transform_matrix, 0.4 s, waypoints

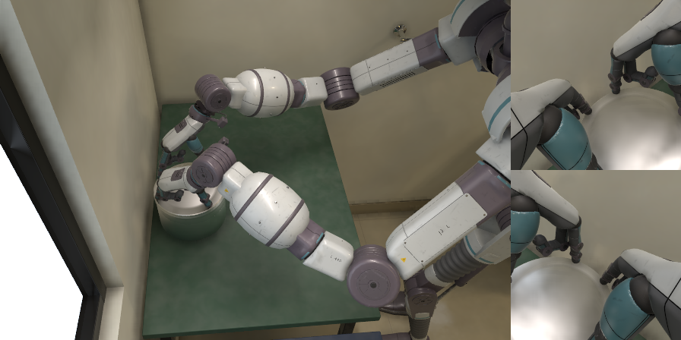R 862 33 143, -6 14 -99, 92 40 1, 85, tips 21 -14 152, 22 129 152, 9 54 93. L 843 147 144, 0 -16 -99, -100 8 -1, 85, tips 22 14 152, 21 -130 153, 9 -55 93. Base. Camera 566 960 1141, 6 -69 -72, -100 -9 0
right matrix: -0.394 0.918 -0.056 0.862 0.907 0.398 0.142 0.033 0.153 0.006 -0.988 0.143; gripper: 0.085; thumb: 0.021 -0.014 0.152; index: 0.022 0.129 0.152; middle: 0.009 0.054 0.093
left matrix: -0.079 -0.997 -0.005 0.843 -0.984 0.078 -0.162 0.147 0.162 -0.008 -0.987 0.144; gripper: 0.085; thumb: 0.022 0.014 0.152; index: 0.021 -0.130 0.153; middle: 0.009 -0.055 0.093
base: 0.000 0.000 0.000

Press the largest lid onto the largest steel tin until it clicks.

right matrix: -0.393 0.918 -0.056 0.862 0.907 0.397 0.142 0.033 0.153 0.005 -0.988 0.129; thumb: 0.021 -0.013 0.152; index: 0.022 0.130 0.153
left matrix: -0.078 -0.997 -0.004 0.843 -0.984 0.078 -0.162 0.147 0.162 -0.009 -0.987 0.131; thumb: 0.021 0.014 0.152; index: 0.021 -0.129 0.153
